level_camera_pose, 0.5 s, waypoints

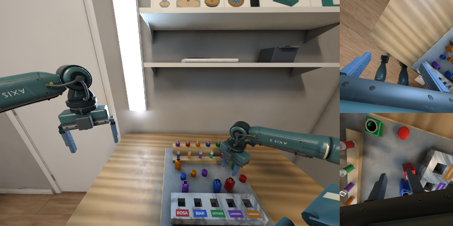R 275 448 380, 0 100 0, 46 0 -89, 44. L -246 241 304, 0 100 0, 91 0 41, 110. Base. Camera 546, 0 40 92, 100 0 0
R569612345500600500546500411044 L439560326500600500591500541110 B500500500

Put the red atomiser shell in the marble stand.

R569612343500600500550500414044 B499500500
